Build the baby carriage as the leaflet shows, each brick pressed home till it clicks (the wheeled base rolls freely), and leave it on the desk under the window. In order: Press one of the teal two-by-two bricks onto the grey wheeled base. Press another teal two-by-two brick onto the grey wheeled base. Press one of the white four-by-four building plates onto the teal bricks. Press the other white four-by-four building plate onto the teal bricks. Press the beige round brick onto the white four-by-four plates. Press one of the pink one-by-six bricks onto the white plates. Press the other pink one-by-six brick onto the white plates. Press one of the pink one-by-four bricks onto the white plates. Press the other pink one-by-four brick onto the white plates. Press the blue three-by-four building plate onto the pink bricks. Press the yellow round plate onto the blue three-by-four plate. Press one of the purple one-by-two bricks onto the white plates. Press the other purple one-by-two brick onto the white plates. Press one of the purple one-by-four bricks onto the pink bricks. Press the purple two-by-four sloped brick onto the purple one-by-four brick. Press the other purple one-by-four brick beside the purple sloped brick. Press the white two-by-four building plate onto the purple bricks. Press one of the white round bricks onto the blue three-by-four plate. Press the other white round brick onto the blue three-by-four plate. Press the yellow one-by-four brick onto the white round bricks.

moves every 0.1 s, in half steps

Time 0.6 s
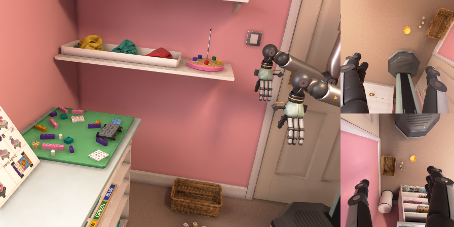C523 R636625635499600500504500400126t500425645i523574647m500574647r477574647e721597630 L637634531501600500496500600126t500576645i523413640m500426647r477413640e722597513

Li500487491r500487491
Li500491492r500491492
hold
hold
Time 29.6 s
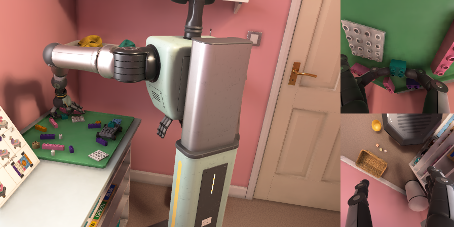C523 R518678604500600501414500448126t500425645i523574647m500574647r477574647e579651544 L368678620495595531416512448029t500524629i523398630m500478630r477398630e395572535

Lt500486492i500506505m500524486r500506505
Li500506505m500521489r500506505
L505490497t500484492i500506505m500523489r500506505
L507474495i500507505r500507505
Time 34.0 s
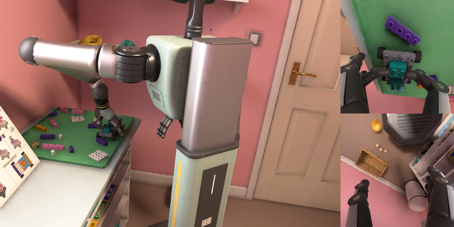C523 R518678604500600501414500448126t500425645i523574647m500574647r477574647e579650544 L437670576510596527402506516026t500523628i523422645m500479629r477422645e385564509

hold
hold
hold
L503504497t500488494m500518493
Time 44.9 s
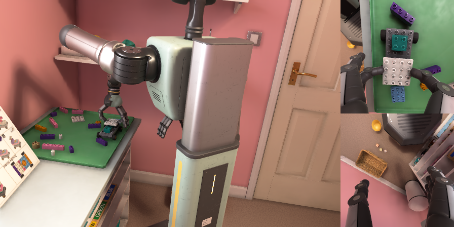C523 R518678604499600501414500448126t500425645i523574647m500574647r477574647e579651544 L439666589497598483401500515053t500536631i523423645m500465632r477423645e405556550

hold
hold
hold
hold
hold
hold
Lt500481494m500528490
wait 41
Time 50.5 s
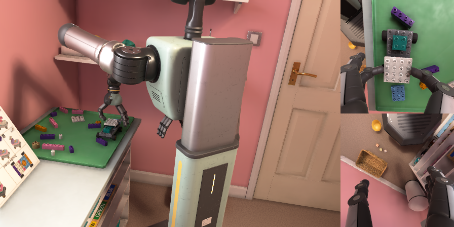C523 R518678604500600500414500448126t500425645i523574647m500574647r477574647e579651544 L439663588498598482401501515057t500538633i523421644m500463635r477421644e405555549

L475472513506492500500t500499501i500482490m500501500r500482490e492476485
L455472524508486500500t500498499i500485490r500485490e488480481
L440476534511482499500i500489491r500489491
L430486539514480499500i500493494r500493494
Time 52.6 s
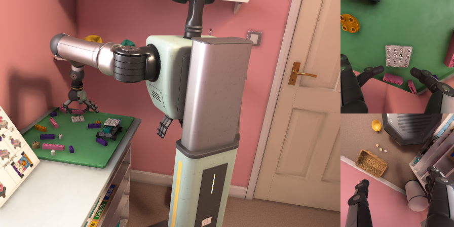C523 R518678604500600500414500448126t500425645i523574647m500574647r477574647e579650544 L387670620493599516408500462055t500537634i523397629m500465635r477397629e399564543

L503498497
hold
hold
hold
L501508499
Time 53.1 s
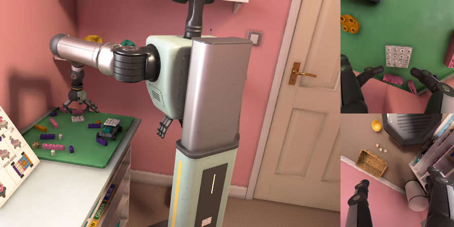C523 R518678604500600500414500448126t500425645i523574647m500574647r477574647e579650544 L387670620493599516408500462055t500537634i523397629m500465635r477397629e399564543

L501518499
L501530499
L501534499
L501526499
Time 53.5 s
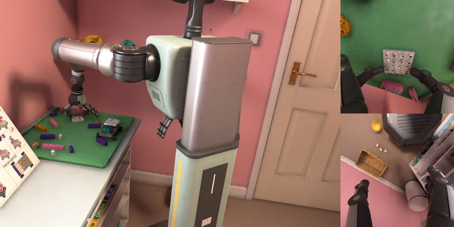C523 R518679604500600500414500448126t500425645i523574647m500574647r477574647e579650544 L387677620493599516408500462055t500537634i523397629m500465635r477397629e400568544

L501512499
L501502499
hold
Lt500498498
Lt500497499m500504499
Lt500496499i500502502m500507498r500502502
Li500504503r500504503
Li500504504r500504504
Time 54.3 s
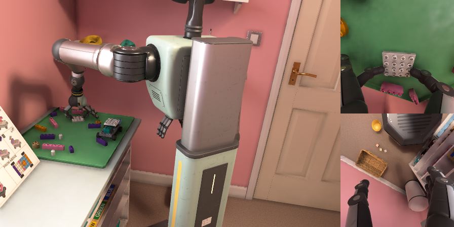C523 R518678604500600500414500448126t500425645i523574647m500574647r477574647e579650544 L387678620493599516408500462052t500536633i523400632m500466635r477400632e400569544

L500496500t500496499i500504503m500506498r500504503
L500490500t500495499i500506504m500508498r500506505
L501482499t500494498i500506505m500509497r500506505
L503476497t500493498i500507505m500510497r500506505
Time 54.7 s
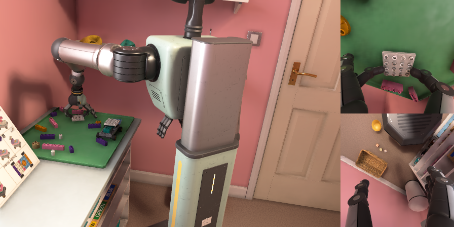C523 R518679604500600500414500448126t500425645i523574647m500574647r477574647e579650544 L386676620493599516408500462052t500536633i523405636m500466634r477405636e400568544

L501482499i500507504m500511497r500504503
Lt500492498i500505503
Li500506504r500502502
Li500507504r500502501
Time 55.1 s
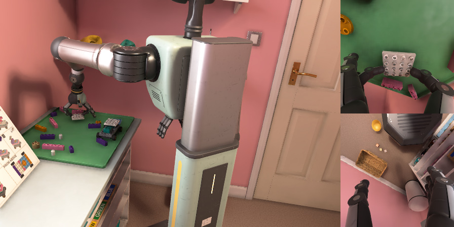C523 R518679604500600500414500448126t500425645i523574647m500574647r477574647e579650544 L386674620493599516408500462052t500536633i523413641m500466635r477410639e399567543

L504496498t500493498r500502501
L505482497501502499500r500502501
L510466492i500504502m500510497r500504503
L523442480500506500500e486460477
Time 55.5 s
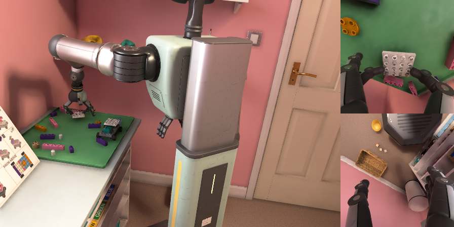C523 R518679604500600500414500448126t500425645i523574647m500574647r477574647e579650544 L388670619494598516407501463052t500536633i523419644m500466635r477412641e398565541

L541428464500512500500i500504502e480446463
L557430449500518500500r500499499
L569446438500522500500
L577472432500524500500
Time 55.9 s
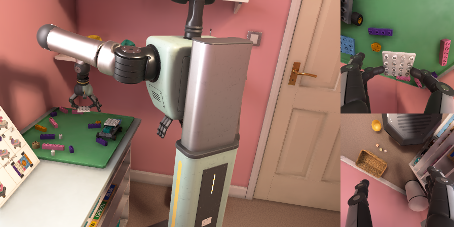C523 R518678604500600500414500448126t500425645i523574647m500574647r477574647e579651544 L401657608496598518403500477052t500536633i523422645m500466635r477416643e392555530

L581488430500524500500
L583498429499526501500e488488465
L583498429499526501500e490490469
L583500429499524499500e491496474
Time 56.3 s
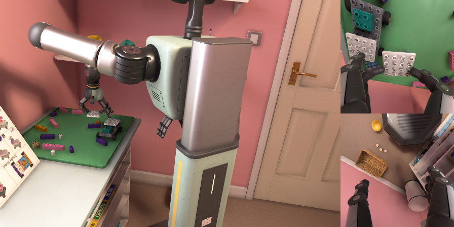C523 R518678604500600500414500448126t500425645i523574647m500574647r477574647e579651544 L418656592499598518400499496052t500536633i523422645m500466634r477416643e389552521

L581500430499524499500e492498476
L577508432499524499500e497504489
L573518437499522499500
L556526453500516500500
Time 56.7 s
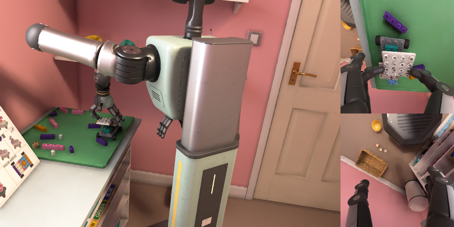C523 R518678604500600500414500448126t500425645i523574647m500574647r477574647e579651544 L434659578502598518401500512052t500536633i523422645m500466634r477417643e388553518

L534528471500510500500
L516518488499506499500
L507504495
hold
hold
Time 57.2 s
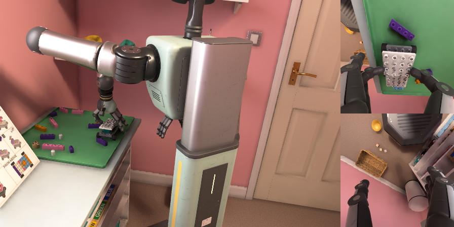C523 R518679604500600500414500448126t500425645i523574647m500574647r477574647e579651544 L437662575503598517401500516052t500536633i523422645m500466634r477417643e388556519

L500502500
L499504501501498501500
L501504501
L501504501
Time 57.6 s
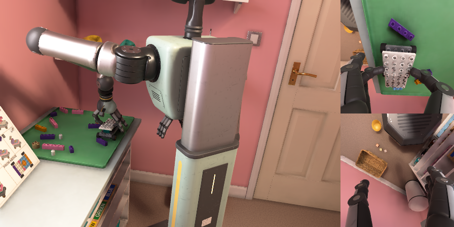C523 R518679604500600501414500448126t500425645i523574647m500574647r477574647e579651544 L437663576503598518401500515052t500536633i523422645m500466634r477417643e388556519

hold
hold
Lt500491497i500499499m500513496r500494496
Lt500485495i500497498m500523492r500493495
L503500500t500480492m500530487
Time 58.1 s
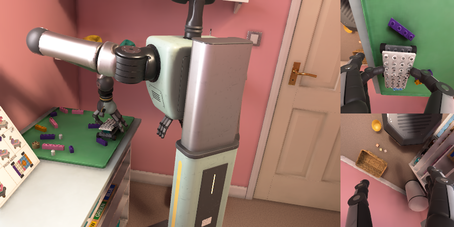C523 R518678604500600501414500448126t500425645i523574647m500574647r477574647e579651544 L437664576502598518401500515052t500536633i523421644m500466634r477415643e388557519

L503502500i500499500r500495497
L503506500t500479491i500501501
L501512499i500502501
L501518499r500498499
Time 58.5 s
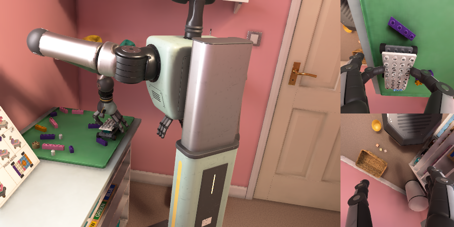C523 R518678604500600501414500448126t500425645i523574647m500574647r477574647e579651544 L437665576502598518401499515052t500536633i523421645m500466634r477411640e388557520

L501522499
L501524496
L501524493497500500500
hold
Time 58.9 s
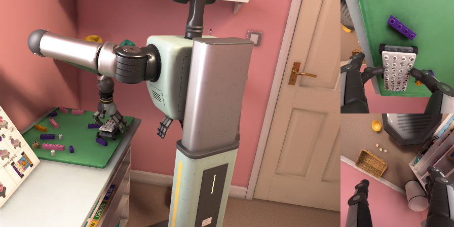C523 R518679604500600501414500448126t500425645i523574647m500574647r477574647e579650544 L437666577502598519401499515053t500536632i523422645m500466633r477411640e388558520

hold
hold
hold
hold
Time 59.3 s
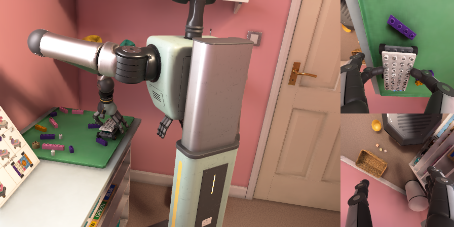C523 R518679604500600501414500448126t500425645i523574647m500574647r477574647e579651544 L437666577502598519401499515053t500536632i523422645m500465633r477411640e388558520

hold
hold
hold
Lt500480494i500501500
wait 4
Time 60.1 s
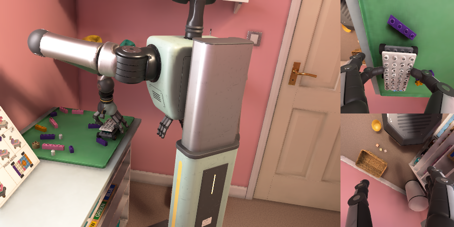C523 R518678604500600501414500448126t500425645i523574647m500574647r477574647e579651544 L437666577502598519401499515053t500537632i523423645m500466633r477411640e388558520

hold
hold
hold
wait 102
L501508493t500483495m500525492
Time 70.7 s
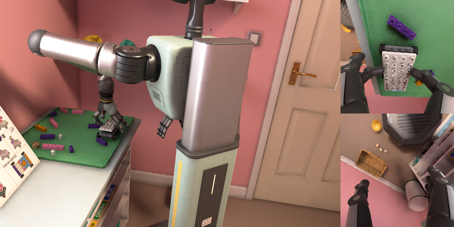C523 R518678604500600501414500448126t500425645i523574647m500574647r477574647e579651544 L437666577502598518401499515053t500537632i523423645m500466633r477411640e388558520

L501498493t500493499m500511498
L501494496t500501500m500500501
L503490497t500501501m500500501
L503488497t500502502m500499502e501488501
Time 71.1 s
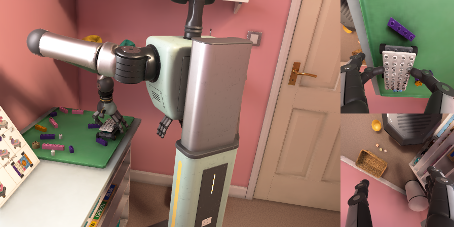C523 R518678605500600500414500448126t500425645i523574647m500574647r477574647e579651544 L437665576502598517401499515053t500537632i523423645m500466634r477411640e388558520

L500488497i500497499m500497503r500498499
L490480493500498500500t500503504i500488494m500496504r500493495
L475474486497494500500t500499500i500475484m500502497r500487489
L452472473496490499500t500492494m500505494
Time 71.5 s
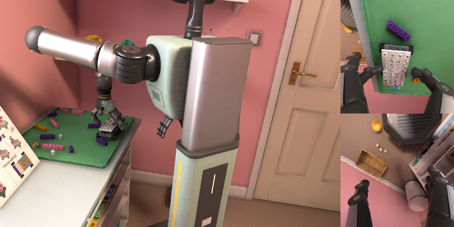C523 R518678605500600500414500448126t500425645i523574647m500574647r477574647e579650544 L434661574502599517401500513059t500540636i523412640m500463637r477406637e387555516

L429476463496486499500t500492494
L415486454494482497500t500495495m500504497
L411496452493480499500m500504499
L410500454493480499500m500503500
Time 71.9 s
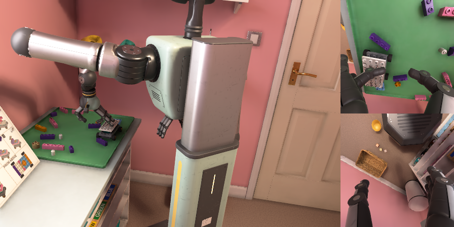C523 R518678604500600501414500448126t500425645i523574647m500574647r477574647e579650544 L417658565502599513400502500045t500532629i523398629m500470631r477402634e384555497

L408498453493480499500
L408498453493480499500t500498501
L410498454494480497500t500501502m500503499
L410498454494480497500t500495499i500502502m500508498r500497498
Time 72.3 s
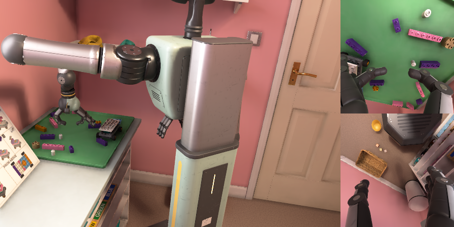C523 R518678604500600500414500448126t500425645i523574647m500574647r477574647e579650544 L396658555502600508401503485042t500532629i523398629m500472631r477402633e384558482

L410500454494480497500t500498500i500499500m500499500r500493494
L411512455494480497500m500498500r500496496
L414526455494480497500m500496501r500497497
L421544459496482499500
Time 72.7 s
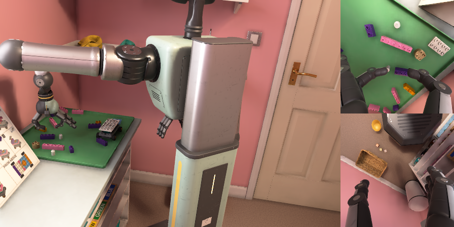C523 R518678604500600501414500448126t500425645i523574647m500574647r477574647e579650544 L376660545504600505405505470040t500530629i523397629m500472630r477398630e385560475

L433556464496486499500
L450550472496490499500
L469534483497492500500
L485516492
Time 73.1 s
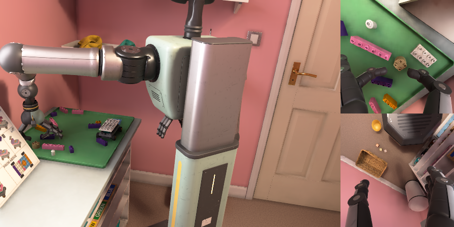C523 R518678604500600501414500448126t500425645i523574647m500574647r477574647e579650544 L364671539505600502408506462040t500530629i523397629m500472631r477397629e385563478

hold
hold
hold
L504508498
